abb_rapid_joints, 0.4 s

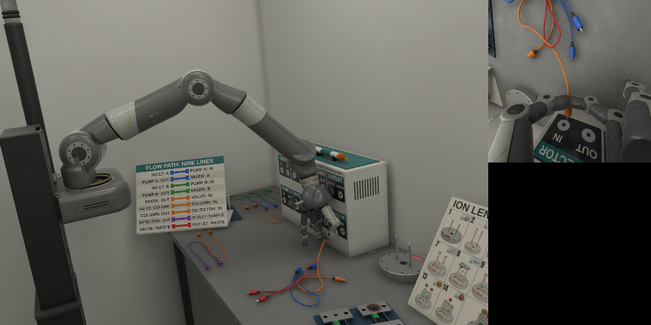R joints 16 63 1 73 -42 45 -98, 720 -267 73, 7 -33 -94, -5 94 -34, 0, tips 0 -13 158, 30 100 174, 0 8 160, -30 95 176. Torso joints 960. Base. Camera 2 -1414 689, 36 90 -25, 91 -40 -11
MoveAbsJ [15.7,62.7,0.8,73.2,-42.0,44.9,-97.7], vmax, fine, tool0;
g_MoveTo 0.0;
Set_thumb [0.0,-12.9,157.7];
Set_index [30.3,99.7,174.4];
Set_middle [0.0,7.9,160.1];
Set_ring [-30.3,94.7,176.1];
Set_torso [960.4];
Set_base [0.0,0.0,0.0];

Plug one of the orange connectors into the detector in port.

MoveAbsJ [16.1,63.2,0.9,72.6,-42.0,44.8,-98.1], vmax, fine, tool0;
Set_thumb [0.0,-9.8,155.6];
Set_index [30.3,97.7,175.4];
Set_middle [0.0,2.8,157.1];
Set_ring [-30.3,96.7,175.1];
